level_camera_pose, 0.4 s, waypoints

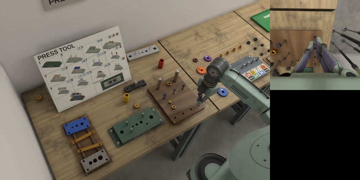R 387 996 649, 0 100 0, 52 0 -85, 6. Base. Camera 1931, 5 82 57, 100 -6 0
R597749412500600500552500415006 B500500500

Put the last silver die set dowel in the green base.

R582739405500600500552500415000
